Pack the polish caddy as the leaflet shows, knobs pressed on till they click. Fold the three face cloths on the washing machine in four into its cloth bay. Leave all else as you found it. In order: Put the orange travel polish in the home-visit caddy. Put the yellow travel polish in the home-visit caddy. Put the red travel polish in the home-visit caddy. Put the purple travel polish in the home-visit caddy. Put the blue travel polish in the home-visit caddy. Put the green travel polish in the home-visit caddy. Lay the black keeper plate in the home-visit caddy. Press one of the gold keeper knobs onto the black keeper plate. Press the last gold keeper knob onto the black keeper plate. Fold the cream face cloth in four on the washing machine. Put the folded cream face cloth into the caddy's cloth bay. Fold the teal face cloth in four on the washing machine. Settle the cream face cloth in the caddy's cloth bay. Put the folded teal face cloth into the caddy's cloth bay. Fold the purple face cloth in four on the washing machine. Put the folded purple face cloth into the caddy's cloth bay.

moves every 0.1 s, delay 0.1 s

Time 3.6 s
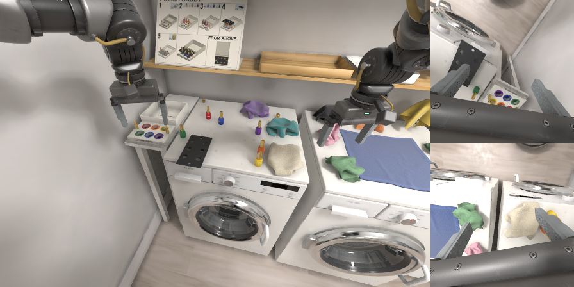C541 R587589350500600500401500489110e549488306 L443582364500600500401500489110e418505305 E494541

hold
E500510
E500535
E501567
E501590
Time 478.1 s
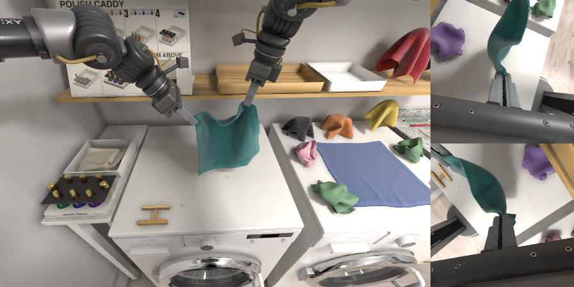C541 R519567368478597506534502594003e572493308 L481578360556582510521498402003e396513307 E497541

R494508506501483501500e492508508 L483501500498498508500
R495508505501484500500 L485501499498498508500
R495507504501485500500 L484501499499499507500
R494507503501486500500 L485501499499499507500
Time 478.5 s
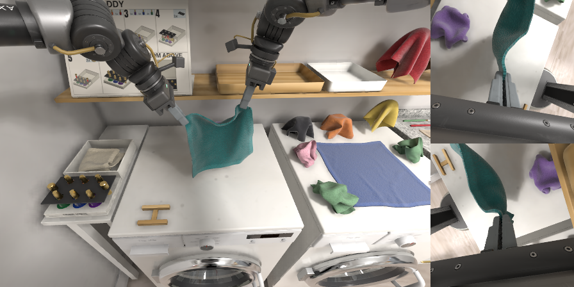C541 R517571370476597501511502599003e569497311 L474578360546588509523498403003e398508305 E497541

R495507504500487501500e492509508 L486501499499499506500
R496507504500488501500e493510508 L488502500499499506500
R496506504500489500500 L489502500499499506500
R497506503501490500500 L489503499499499505500
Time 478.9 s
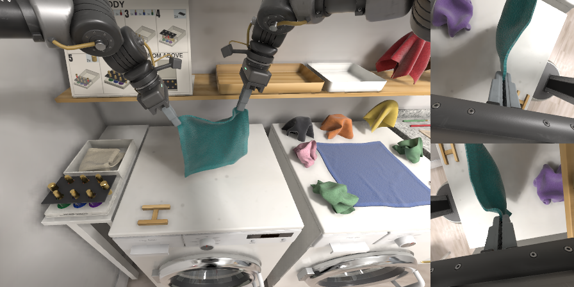C541 R515573371476597497493501600003e566500314 L468579360538592509524499403003e400506304 E497541

R496505502501491500500 L490502499499499504500
R497504501501492500500 L491501499500499504500
R497503501500493500500 L493501500500499504500
R499503502500494501500 L495502500500499503500
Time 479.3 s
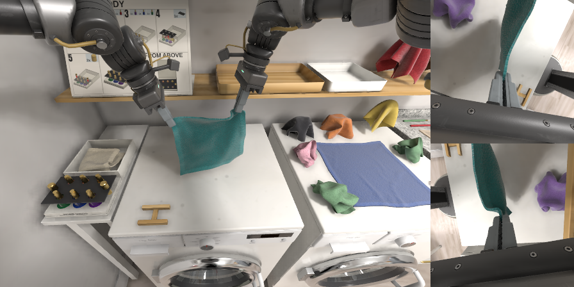C541 R513575372476597495480500598003e562501315 L464579360532594508525499403003e402504304 E497541

R499502502500495501500 L496502500499499502500
R499502501
hold
R500500499
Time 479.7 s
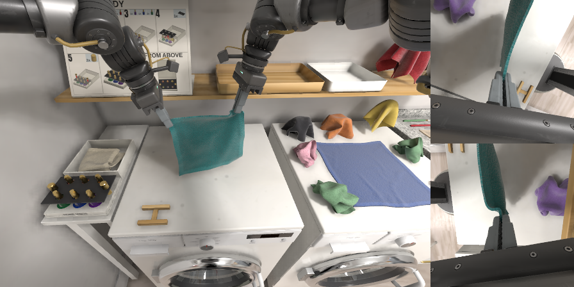C541 R512576373476597493474500597003e561502316 L462580360529595507526500403003e403503303 E497541

hold
hold
hold
hold
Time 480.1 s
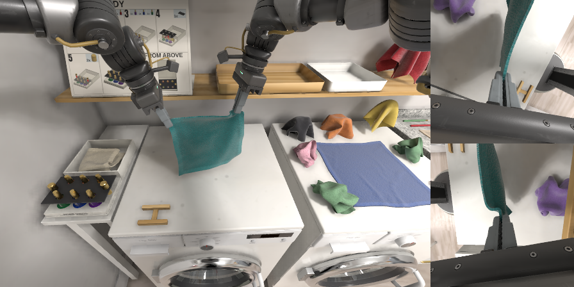C541 R512576373476597493474500597003e561502316 L462580360529595507526500403003e403503304 E497541

hold
hold
hold
hold
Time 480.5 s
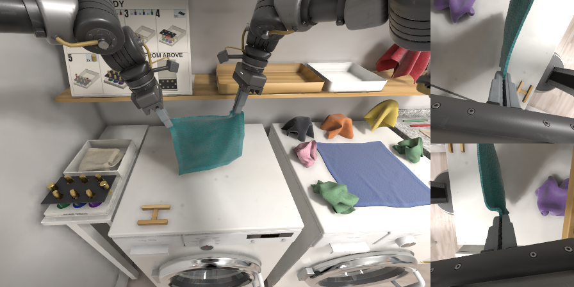C541 R513576373476597493474500597003e561502316 L462580360529595507526500403003e403503304 E497541

hold
hold
hold
hold
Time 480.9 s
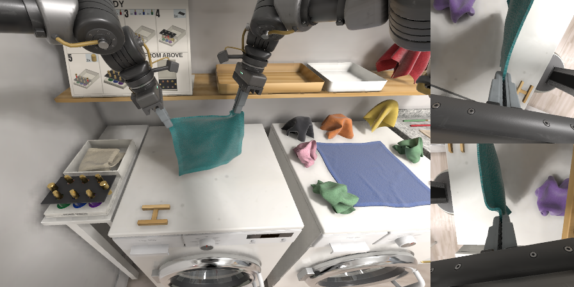C541 R513576373476597493474500597003e561502316 L462580360529595507526500403003e403503304 E497541

hold
hold
hold
hold
